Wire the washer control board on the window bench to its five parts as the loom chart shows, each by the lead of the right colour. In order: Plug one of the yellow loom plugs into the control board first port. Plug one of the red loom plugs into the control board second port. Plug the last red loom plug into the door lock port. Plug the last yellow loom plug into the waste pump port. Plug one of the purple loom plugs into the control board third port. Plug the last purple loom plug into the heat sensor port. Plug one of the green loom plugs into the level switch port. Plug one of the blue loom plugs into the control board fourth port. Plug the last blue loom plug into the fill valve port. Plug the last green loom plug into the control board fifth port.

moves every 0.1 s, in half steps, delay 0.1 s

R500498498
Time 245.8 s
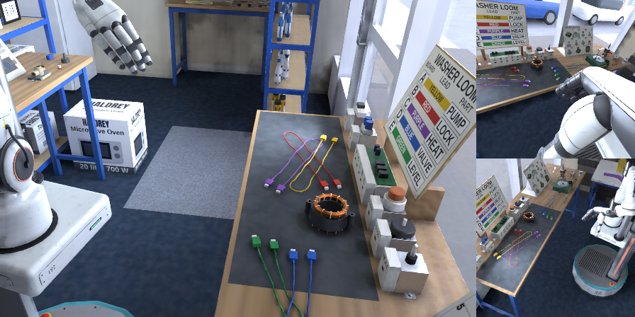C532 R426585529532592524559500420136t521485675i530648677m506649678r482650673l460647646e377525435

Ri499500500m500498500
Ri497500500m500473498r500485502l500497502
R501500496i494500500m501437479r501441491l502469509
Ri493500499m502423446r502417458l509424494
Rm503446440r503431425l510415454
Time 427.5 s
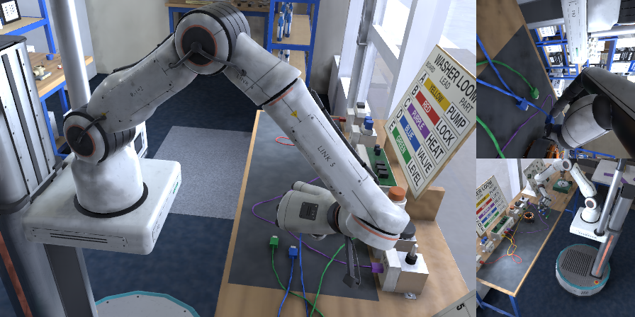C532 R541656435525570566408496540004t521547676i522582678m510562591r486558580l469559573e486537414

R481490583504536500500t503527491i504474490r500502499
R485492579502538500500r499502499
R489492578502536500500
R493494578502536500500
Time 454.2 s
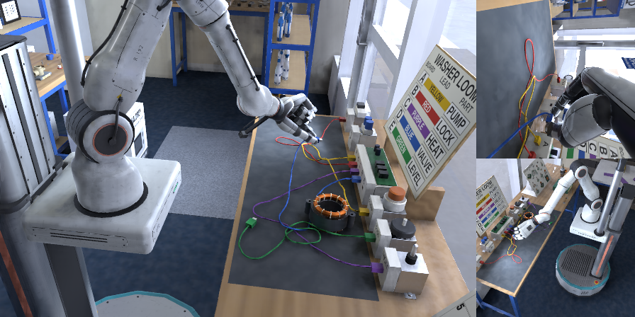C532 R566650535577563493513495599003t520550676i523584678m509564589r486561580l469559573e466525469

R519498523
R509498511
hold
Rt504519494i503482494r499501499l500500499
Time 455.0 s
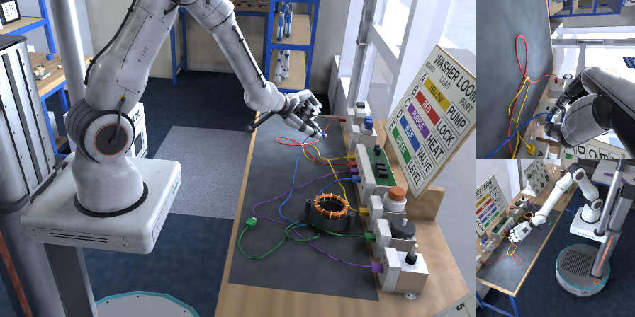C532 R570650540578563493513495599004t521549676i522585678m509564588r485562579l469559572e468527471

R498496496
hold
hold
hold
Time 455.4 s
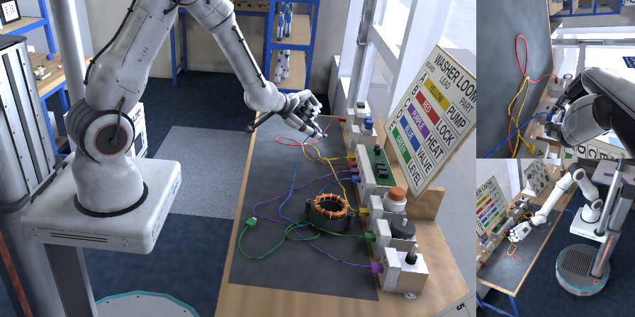C532 R570650539578563493513495599004t521549676i522585678m509564589r485562579l468559572e468527470

hold
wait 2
R508498508
R519500519
R528502530t501511497
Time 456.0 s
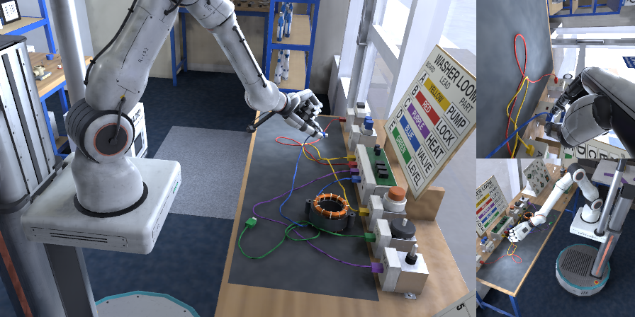C532 R572650542578563493513495599004t521549676i522585678m509564589r485562579l468559572e469528472

R536504538t501513496i502487496
R543504549t501515495i503485495l501500501
R551506555t501518494i503482494
R551508557t502521493i503479492
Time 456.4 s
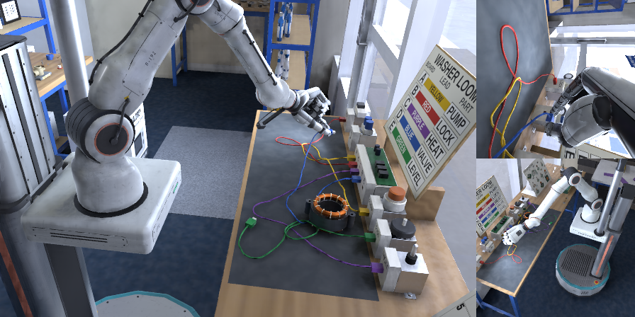C532 R582652552577563492513495599004t521549676i523585678m509564589r485562579l469559572e475535478

R547508551t502523492i503477491
R538508542t503526491i504475490
R530510534
R523510523t504526491
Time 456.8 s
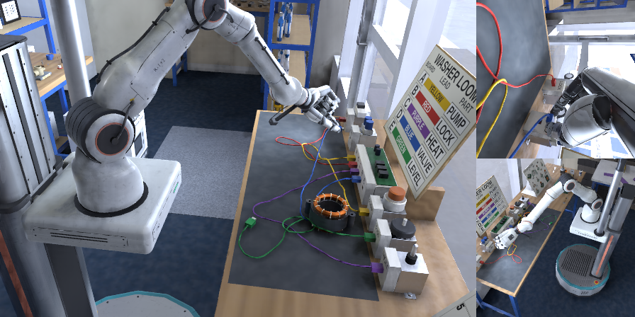C532 R591654562577563492514496599003t520550676i522584678m509564589r485562579l469559572e480543483

R517508515
R508504506
hold
Rt504523492i504478492
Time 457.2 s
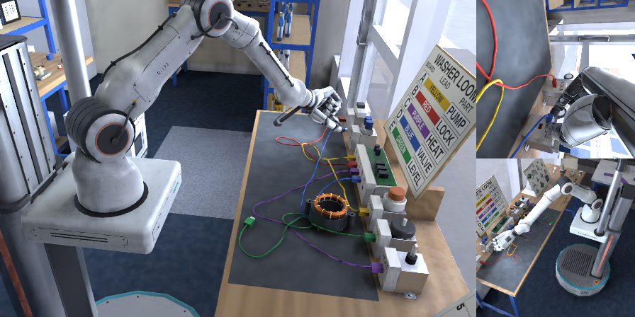C532 R594656564578563493513495599003t520550676i522584678m509564589r485562579l469559572e482546485

Rt503516495i503485495m500500499r500500499l500500499
R498496498502500500500t502511497i501490497
hold
Rm500500501l501500500
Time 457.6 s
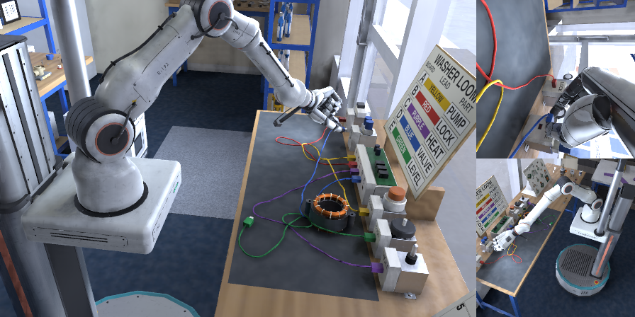C532 R594656564577563493513494599004t520549676i522585678m510564588r485562579l468559571e482546484

Rl501500501
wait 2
R500506500
R502516498498502500500
R502522498
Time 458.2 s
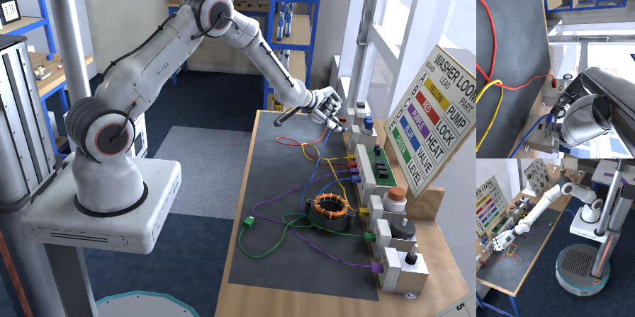C532 R594657564577563493513494599004t520549676i522585678m510564589r485562579l468559572e483547485

R500522498500502500500
R500520498500504500500
R504516498
R506510498
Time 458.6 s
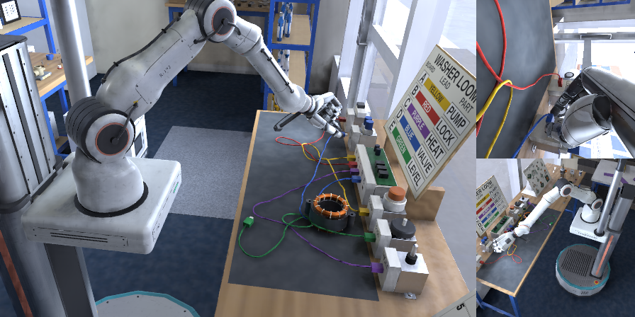C532 R595662564577563491516495599004t520549676i522585678m510564589r485562579l468559572e484551487

R508502496
R506498496
R506498496
R506496498
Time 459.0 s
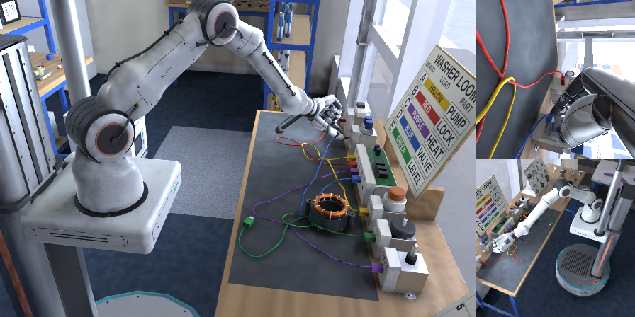C532 R597664564577563491516496599004t520549676i522585678m510564589r485562579l468559572e486552487

R504496498
R506498496
R508498496
R506496496t502513496i502488496
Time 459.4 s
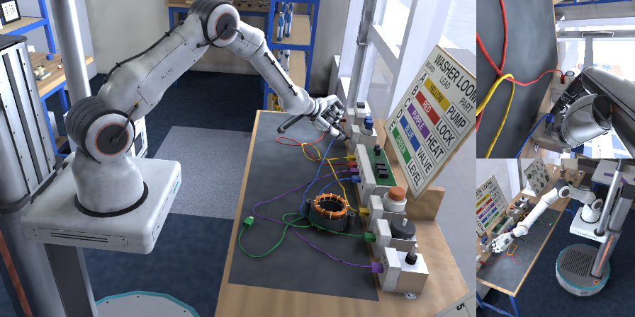C532 R598664564577563491516496599004t521549676i522585678m510564589r485562579l468559572e486553487

R504496496t501516495i502485495
Rt502519494i503483494
Rt502521493i503480493
Rt502524492i504478492
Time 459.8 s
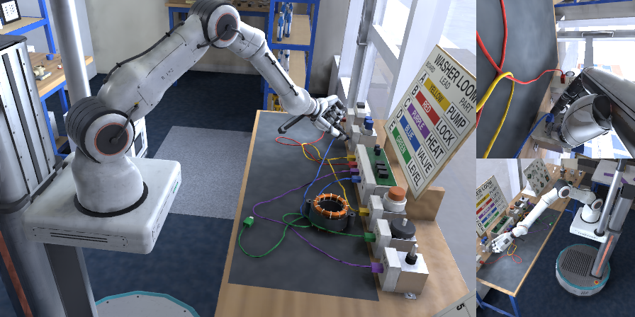C532 R599664564577563491516496599004t521549676i522584677m510564589r485562579l468559572e486553487

Rt502526491i504475491
hold
R508498496500502498500
R512498497
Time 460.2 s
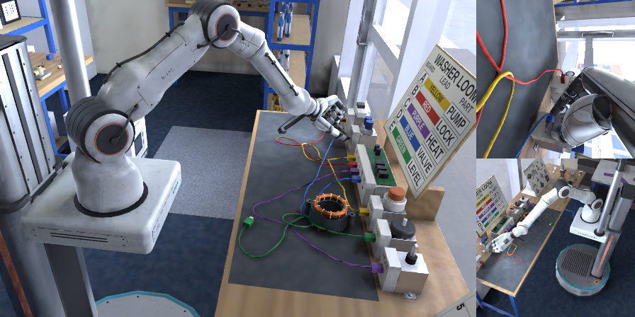C532 R599664563577563491516496599003t521549676i522584678m510564589r485562579l468559572e486553487

R512498495498500498500
R516498493
R518498493
R518500495
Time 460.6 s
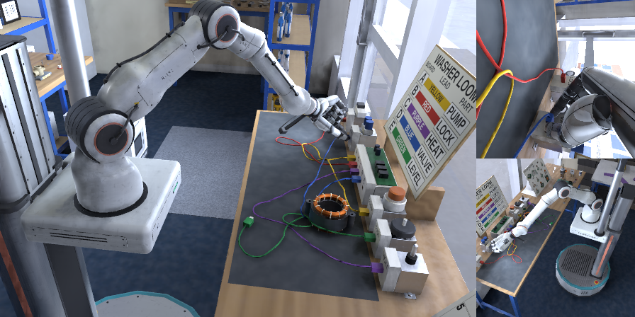C532 R600664563577563490516496599003t521549676i522584677m510564589r485562579l468559572e487554487

R518498495
R500498498500500500500t503527490
hold
hold
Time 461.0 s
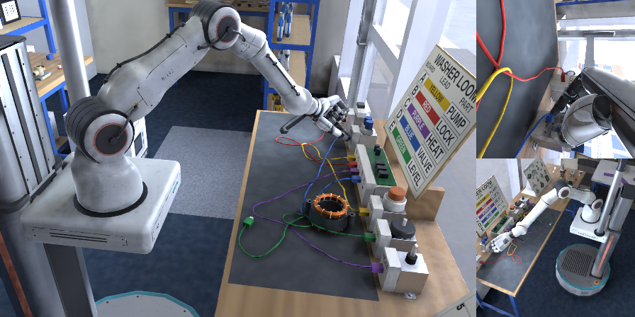C532 R600664563577563490516497599004t521549676i522584678m510564589r485562579l468559572e487554487

R502498496
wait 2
R502498496502502498500
R498498496
R494498496
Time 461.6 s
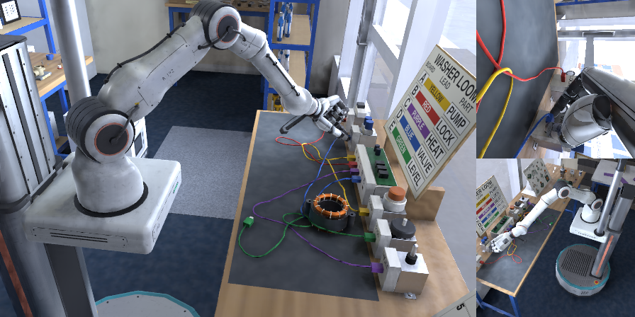C532 R600664563577562490516496599003t521549676i522584678m510564589r485562579l468559572e487554487

Rt504523492i504478492
Rt503519494i503481493
Rt504522493i504479492
Rt504525491i504476490
Rt503520493i503481493
R496496498t501507498i501494498
Rt500499500i500501500l500500501
R496494498t500499500i500501500l500500501
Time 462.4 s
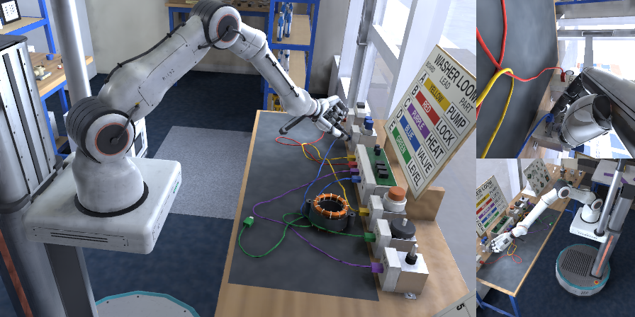C532 R600664563578562490516496599005t520549676i522585678m510564589r485562579l468559572e487553487

Rt500498500i499501500l501500500
Rt500498500i499502500l501500500
Rt500493500i499505500m500499502r500499502l501499501
Rt501488500i500512500m499501505l500500504
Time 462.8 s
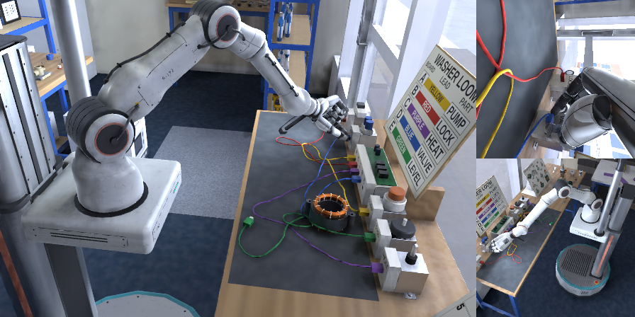C532 R600664563577562490516496599009t520546676i522588678m510564589r485562579l468559572e486553487

Rt501488500i500511500m499500507r500497508l501499505
Rm500496508r500498505l502497508
Rm500498509r500498509l502497507
R496496498m500499507r500499507l500500504
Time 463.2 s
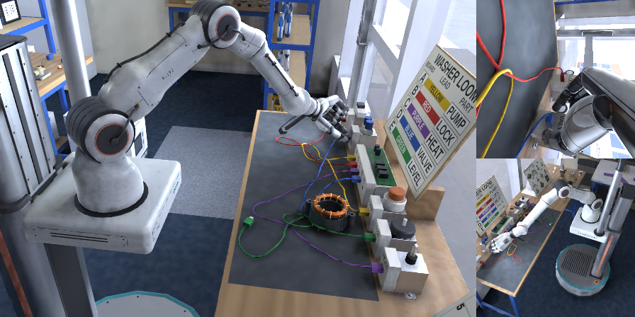C532 R600664563577562490516496599026t521534676i522600678m509561598r486559586l469557580e486553487

R488484497m500502505r500499506l500500503
R480470495m500500503
R469458486m500500502
R457456473r500500501l501499501
